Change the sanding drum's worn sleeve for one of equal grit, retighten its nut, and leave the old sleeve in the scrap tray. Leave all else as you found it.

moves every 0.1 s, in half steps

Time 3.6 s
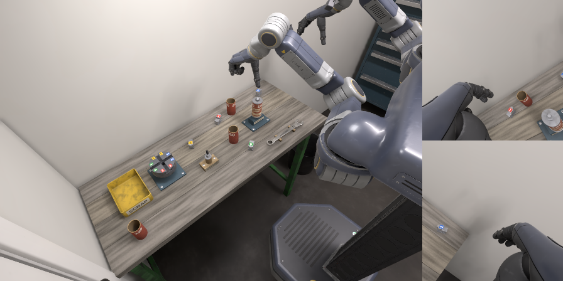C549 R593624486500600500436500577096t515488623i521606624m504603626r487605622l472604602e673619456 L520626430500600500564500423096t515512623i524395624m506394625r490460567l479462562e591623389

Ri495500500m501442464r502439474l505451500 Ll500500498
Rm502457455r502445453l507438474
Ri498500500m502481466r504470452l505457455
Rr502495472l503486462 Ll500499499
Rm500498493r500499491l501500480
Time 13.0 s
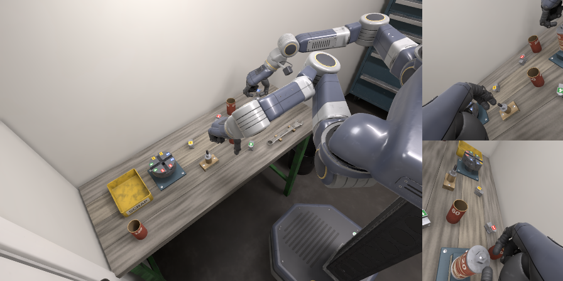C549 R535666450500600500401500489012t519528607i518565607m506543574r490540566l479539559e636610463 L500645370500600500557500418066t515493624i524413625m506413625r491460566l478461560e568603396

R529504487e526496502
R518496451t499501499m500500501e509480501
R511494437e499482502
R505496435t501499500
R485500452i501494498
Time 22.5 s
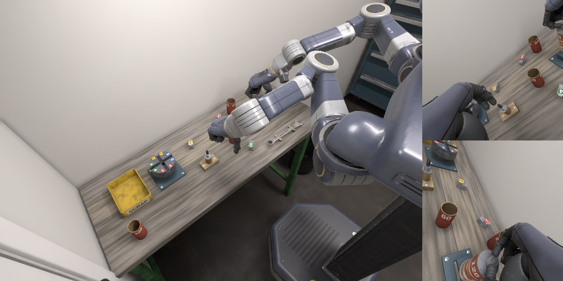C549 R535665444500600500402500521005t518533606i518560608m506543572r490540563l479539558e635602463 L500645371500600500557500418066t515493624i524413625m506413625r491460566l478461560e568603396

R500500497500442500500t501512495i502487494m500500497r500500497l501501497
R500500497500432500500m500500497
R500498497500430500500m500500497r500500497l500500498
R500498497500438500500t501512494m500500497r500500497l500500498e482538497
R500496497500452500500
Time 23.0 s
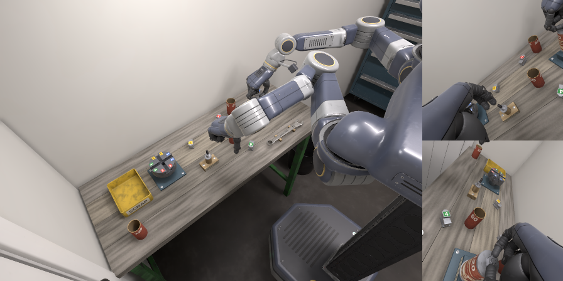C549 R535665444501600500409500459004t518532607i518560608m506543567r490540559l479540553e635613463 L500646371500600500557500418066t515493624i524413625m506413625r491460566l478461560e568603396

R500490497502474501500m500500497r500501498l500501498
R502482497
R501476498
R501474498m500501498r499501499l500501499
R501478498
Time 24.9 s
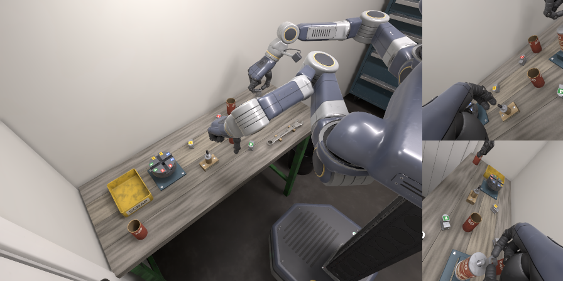C549 R536655445500600500408500460005t518532607i518560608m506545562r490542556l478542551e636608463 L500645371500600500557500418066t515493624i524413625m506413625r491460566l478461560e568603396

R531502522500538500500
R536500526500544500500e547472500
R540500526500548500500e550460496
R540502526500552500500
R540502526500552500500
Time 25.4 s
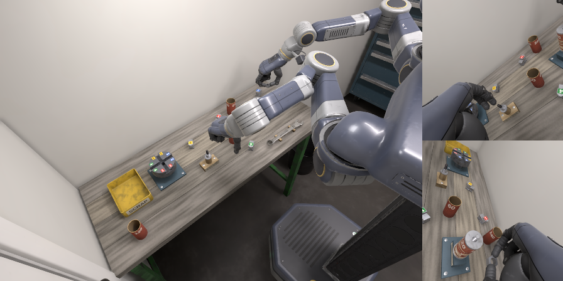C549 R546656452500600500400500502005t518532607i518560608m506545562r490542556l478542551e649600463 L500646371500600500557500418066t515493624i524413625m506413625r491460566l478461560e568603396

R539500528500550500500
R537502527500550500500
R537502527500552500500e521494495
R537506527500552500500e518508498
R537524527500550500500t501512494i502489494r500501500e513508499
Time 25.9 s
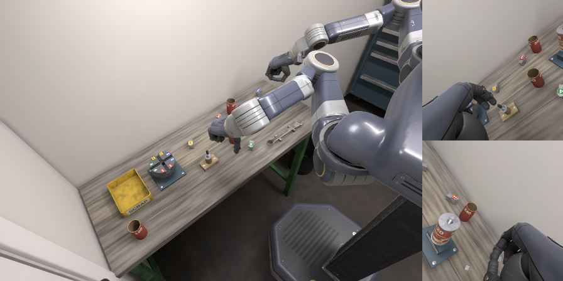C549 R558658461500600500415500552000t518540603i520552604m506545562r490542556l478542551e657595461 L500645371500600500557500418066t515493624i524413625m506413625r491460566l478461560e568603396

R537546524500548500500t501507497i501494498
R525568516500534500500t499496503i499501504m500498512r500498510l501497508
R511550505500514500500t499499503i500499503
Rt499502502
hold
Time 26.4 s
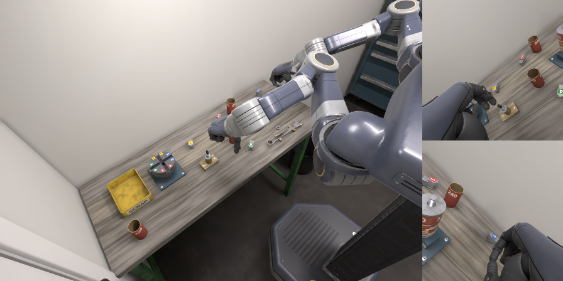C549 R562669465500600500427500568000t517539606i519552608m507543574r490540565l479539559e658601462 L500645371500600500557500418066t515493624i524413625m506413625r491460566l478461560e568603396

Rt500502500i500499500
R500490497t500499500i499502500
R500478497t500493501i498509500
R501460498t500488500i498515500
R500442497t500487499i498514499
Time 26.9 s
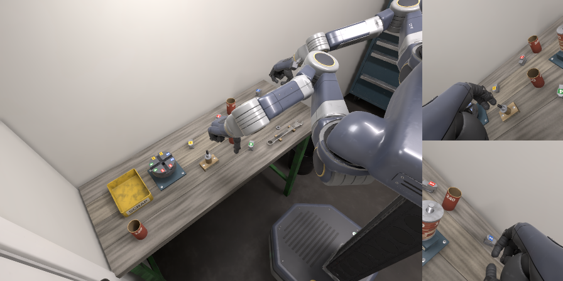C549 R562664465500600500427500568003t517534607i518560608m507543574r490540566l479539559e659599461 L500645371500600500557500418066t515493624i524413625m506413625r491460566l478461560e568603396

R490440490500498500500e495466496
R480448480500496500500i500503500e480480500
R465466470500492500500e467512508
R452488460500490500500e452520512
R441502452500488500500
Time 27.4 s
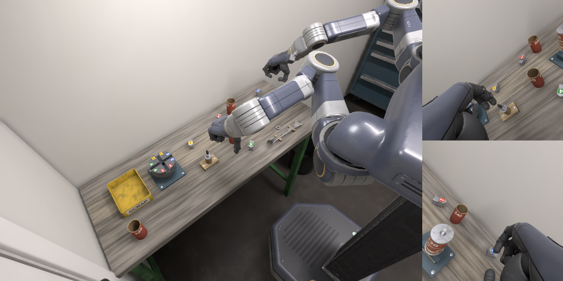C549 R553653458500600500423500563016t517525606i517569608m507543574r490540566l479539559e652596462 L500645371500600500557500418066t515493624i524413625m506413625r491460566l478461560e568603396

R432506444500486500500
R432508444500486500500e420506501
R437506447500486500500e428502497
R452504458502488501500
R467506471500492500500
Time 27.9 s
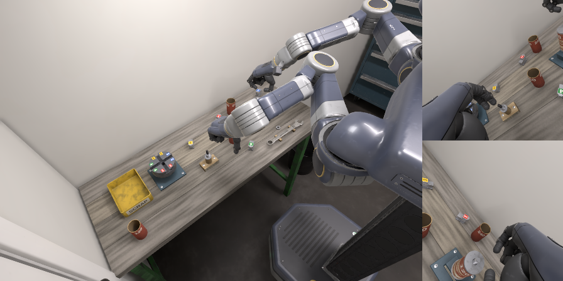C549 R537655445500600500415500553016t517525606i517569608m507543574r490540566l479539559e633598462 L500646371500600500557500418066t515493624i524413625m506413625r491460566l478461560e568604396

R480512483500496500500
R493518493
R501514496
hold
hold
hold
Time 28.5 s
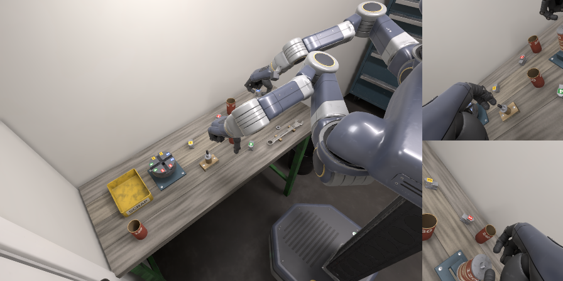C549 R535658443500600500415500552016t517525606i517569608m507543574r490540566l479539559e630600462 L500645371500600500557500418066t515493624i524413625m506413625r491460566l478461560e568603396

hold
Rt500500501
Rt500496506i499505507m499500506
Rt501485515i501518516m499505525
Rt501474517i504530516m499529545
Rt499469510i505526508m497552541
Rt498477502i506517500m498551525
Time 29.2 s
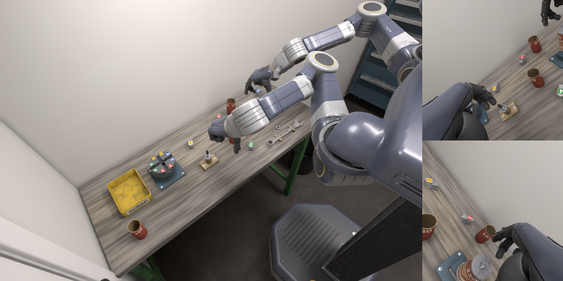C549 R535658443500600500415500552069t518500624i520598626m503569619r490540566l479539559e630600462 L500645371500600500557500418066t515493624i524413625m506413625r491460566l478461560e568603396

Rt497488499m503533506
Ri502504499m503517500
Rm503509499
Rt500501500i500499500m501500499 Lt500501500i500499500m500499500
R501508498t500509501i500488501m500489500 Lt500509500i500491500m500491500
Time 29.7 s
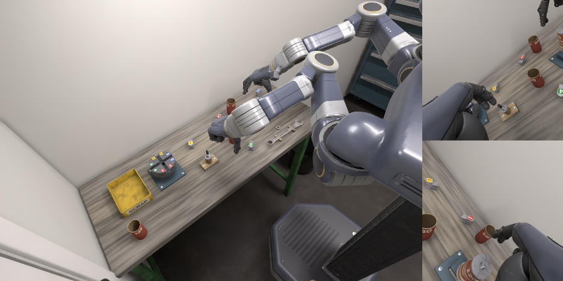C549 R535658443500600500415500552096t515489623i524604625m506603625r490540566l479539559e630600462 L500645371500600500557500418067t515494624i524412625m506412625r491460566l478461560e568603396

R500520500t500516501i500485501m500488500 Lt500511500i500489500m500489500
R500528500t500515501i500487500m500488500
R501528498t500513500i500488500m500488500e497510500
R500520497t500513500i500488500m500488500
Rt500514500i500488500m500488500
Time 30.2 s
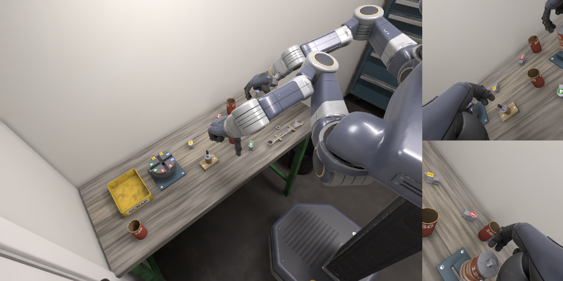C549 R535665443500600500415500552056t515512624i523581625m506583625r490540566l479539559e629603462 L500645371500600500557500418088t515505624i524402625m506402625r491460566l478461560e568603396

Rt500512500i500488500m500488500
Rt500510500i500489500m500488500
Rt500507500i500495500m500495500
Rt500498500i500499500m500498500
Rt501508498i500496499m500497498r500500499l500501499
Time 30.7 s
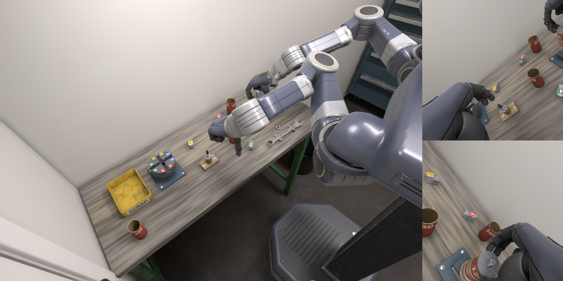C549 R535665443500600500415500552038t515519625i524572626m506573626r490540566l479539559e629603462 L500645371500600500557500418088t515505624i524402625m506402625r491460566l478461560e568603396

Rt501516496i499491498m500492497r500500497l500500498
Rt502523494i499489497m500490496l501500497
Rm500490497r500500497l501501497
R502492497t502522494i499487497m500489497r500500497l501501497 L505500506500502500500
R502480497t502518496i499489498m500490498r500500497 L512500518500504500500
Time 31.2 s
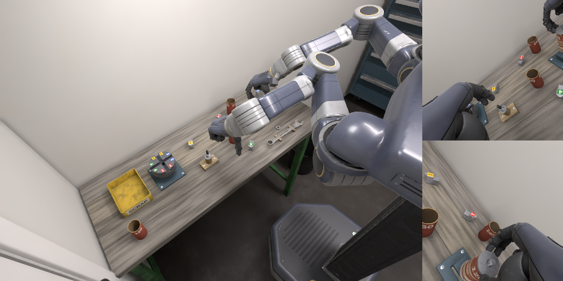C549 R535664443500600500415500552035t515522624i524571625m507572625r490540561l479540555e629603462 L501646372500600500556500417088t515505624i524402625m506402625r491460566l478461560e569604396

R501464498t502515497i498491498m500492498r500500497l500500498 L520502537500508500500
R501452498r500501497l500500498 L529502558500510500500
R506450502l500500498 L538504574500514500500e582516483
R513456507500498500500r500501498l500501498 L544504583502516501500e582512475
R524470515t501517496r500501498 L544506589502518501500e576512473
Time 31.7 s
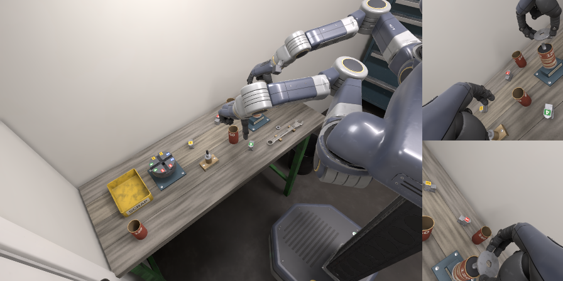C549 R537652445500600500414500551036t515521624i523571625m507572625r490541558l479540552e632598462 L510647391500600500546500411088t515505624i524402625m506402625r491460566l478461560e587607392

R538488525500498500500t501519495i499490498m499491497 L546506590500518500500
R555500537500498500500t502522495i499488498m499490497r499501499l500501499e566502504 L546506590500516500500
R569506545500496500500t502523494m499489496r499501499e586504500 L544506589502516501500
R579508552500496500500t502519496i499489498m500491498e595510495 L544504589503518500500
R579508555500496500500t501515497i499491498m500493498r500501499e597514489 L544504589501518498500
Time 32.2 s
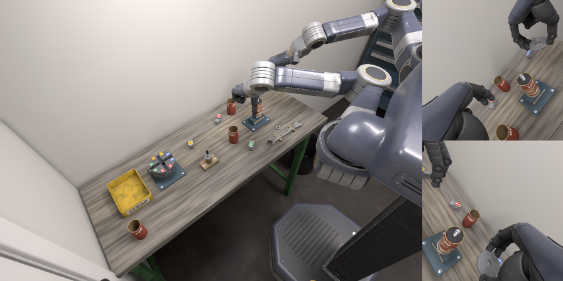C549 R552653456500600500413500549035t515521624i524571626m505571625r490543556l478542551e652598462 L521649415500600500532500405088t515505624i524402625m506402625r491460566l478461560e601611386

R574510551500496500500e586516483 L544506589500516500500
R567514544t501515497e573520481 L543506588502516501500
R553530536500498500500e559528483 L539504580503516500500
R538552525e541534488 L535504567503514500500
R522566514e519538494 L524510549502510501500
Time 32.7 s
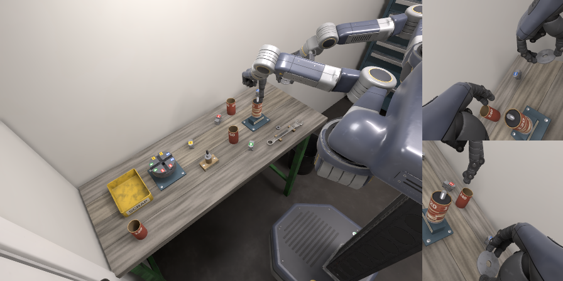C549 R570663468499600500412500547035t515521624i524571626m506571625r490543556l478542551e671605458 L534650440500600500516500401088t515505624i524402625m506402625r491460566l479461560e603612384

R508572503501500498500e503540500 L517518532502506501500e496508502
R501572498e496542502 L508526516501504498500e497516500
R498568496e497540500 L502526504
R498558496e496536499 L500520497502500501500
R500542497t502514497m501494498e498526499
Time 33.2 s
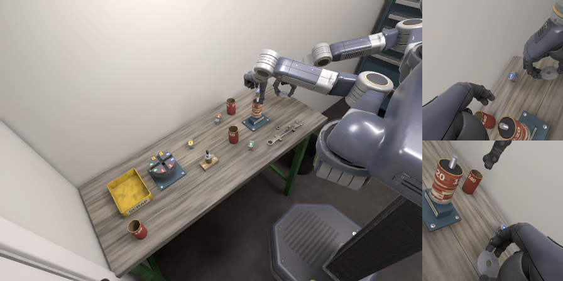C549 R570681468500600500412500547035t515521624i524571626m506571625r490543556l478542551e671616458 L535657443500600500514500401088t515505624i524402625m506402625r491460566l479461560e603615384

R501522498 L501500496
R501508496
hold
Rt501515497
hold
L500500497
hold
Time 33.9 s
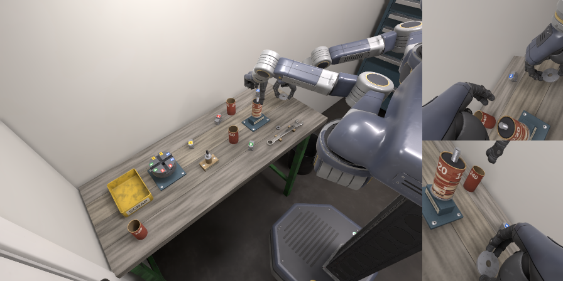C549 R570683468500600500412500547036t515521624i524571626m506571625r490543556l478542551e671618457 L535657443500600500514500401088t515505624i524402625m506402625r491460566l479461560e603616383

R498496499 L498500496
hold
hold
L500500497t500499500i500501500m500501500
L500512497t500490500i500509500m500509500
L501526498t500488500i500512500m500512500
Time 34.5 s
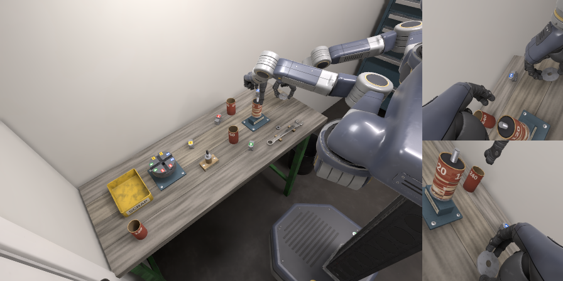C549 R570683468500600500412500547036t515521624i524571626m506571625r490543556l478542551e671618458 L535658443500600500514500401082t515502624i524405626m506404625r491460566l479461560e603616383

L501538498t500488500i500511500m500512500
L500548497t500489500i500511500m500512500
L500544497t500489500i500512500m500512500
L500532497t500490500i500512500m500512500e498510499
L500516497t500491500i500505500m500505500e500502500
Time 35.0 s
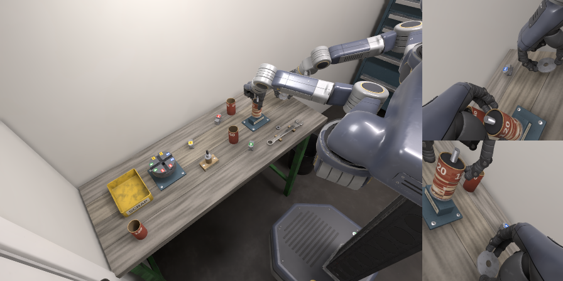C549 R570683468500600500412500547036t515521624i524571626m506571625r490543556l478542551e671618458 L535669443500600500514500401044t515483625i524425626m506425625r491460566l479461560e603622382

Rt502515497i498491498 Lt500496500i500506500m500505500
Lt500502500i500501500m500501500
Lt501488497i499508498m500507498r500500499l500500498
Lt502473492i498513496m500513495r500500497l501500497
L500496497t503468489i498517495m500515494
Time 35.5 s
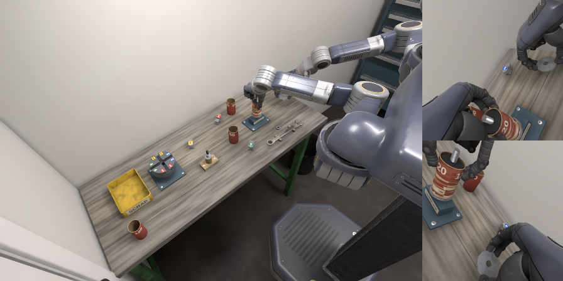C549 R570683468500600500412500547036t515521624i524571626m506571625r490543556l478542551e671618458 L535670443500600500514500401035t515479624i524429625m506430625r491460564l479461558e603622382

L500484497t502472491i498515496m500513495r500500497l501499497
L501466498t502473492i498516496m500513496r500500497
L501442498t502476494i498515497m500512497l500500498
L501420498t502479495i499512498m500510497r499500497l500500498e496460509
L500408497t502482496i499510498m500508497l500500498e492450511
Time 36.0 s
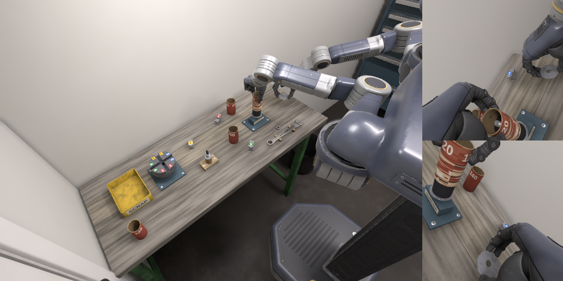C549 R570683468500600500412500547036t515521624i524571626m506571625r490543556l478542551e671618458 L535658443500600500514500401034t515479624i524430625m506431625r490460560l479460555e603617383

L500404497t502486497i499508498m500506498r500499497l500499498e493448510
L501406496t501490498i499506499m500504499l500499498e490450510
L496414495t501491499i499505499m500503499r500499498l500499498e487452508
L487430488500498500500r499499499
L474448478500494500500t501489498i499506499m500504499l500499499
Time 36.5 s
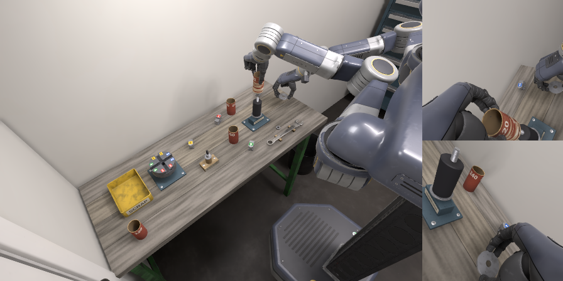C549 R570683469500600500412500547036t515521624i524571626m506571625r490543556l478542551e671618458 L534635443500600500514500401036t515480624i524429626m506430625r490459557l478459552e601604385

L456470468500490500500t501487498m500505499r500498499
L439492458498486499500i499507499
L423502447500482500500i499507498e460494521
L408506439500478500500t500492499i499506499m500503499e454494523
L403510433500476500500t500493499i499505499e444492523
